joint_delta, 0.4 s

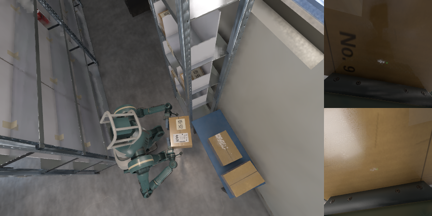R joints -25 29 -7 125 111 -57 5, 278 -71 240, 20 98 1, -1 1 -100, 79. L joints 8 15 -15 99 108 -98 13, 311 34 240, -42 -91 -1, 1 -1 100, 81. Torso joints 165. Base. Camera 368 -391 1619, -2 42 -91, 92 -36 -19

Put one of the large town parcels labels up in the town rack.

R527499476496490492506500 L509489479498495493498500 B473543499
